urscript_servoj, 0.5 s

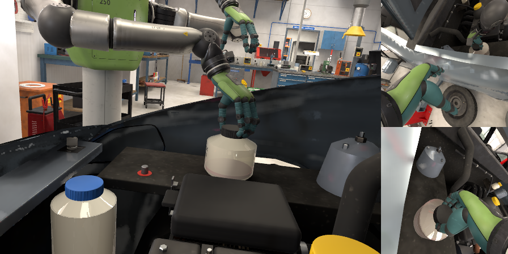R joints 75 10 -84 76 45 -68 56, 643 58 950, 0 -1 -100, 97 25 -1, 50, tips 15 14 124, 21 78 125, 3 81 126, -13 74 122, -28 88 110. L joints 78 72 -54 136 73 -92 59, 423 267 1148, 0 0 -100, -100 0 0, 96, tips 15 12 123, 21 -106 124, 4 -106 125, -13 -107 122, -28 -104 102. Camera 1092 -486 1128, -72 64 -26, 64 76 9
servoj([1.3088, 0.1822, -1.4583, 1.3199, 0.7829, -1.1818, 0.9771]) # right
rq_move(121) # right
set_thumb([0.015, 0.014, 0.124]) # right
set_index([0.021, 0.078, 0.125]) # right
set_middle([0.003, 0.081, 0.126]) # right
set_ring([-0.013, 0.074, 0.122]) # right
set_little([-0.028, 0.088, 0.110]) # right
servoj([1.3695, 1.2652, -0.9474, 2.3693, 1.2708, -1.5978, 1.0239]) # left
rq_move(0) # left
set_thumb([0.015, 0.012, 0.123]) # left
set_index([0.021, -0.106, 0.124]) # left
set_middle([0.004, -0.106, 0.125]) # left
set_ring([-0.013, -0.107, 0.122]) # left
set_little([-0.028, -0.104, 0.102]) # left

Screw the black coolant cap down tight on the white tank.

servoj([1.3125, 0.0683, -1.4619, 1.2324, 0.6685, -1.4328, 1.3623]) # right
rq_move(161) # right
set_thumb([0.018, 0.054, 0.112]) # right
set_index([0.020, 0.056, 0.120]) # right
set_middle([0.005, 0.066, 0.122]) # right
set_ring([-0.013, 0.069, 0.121]) # right
set_little([-0.028, 0.088, 0.109]) # right
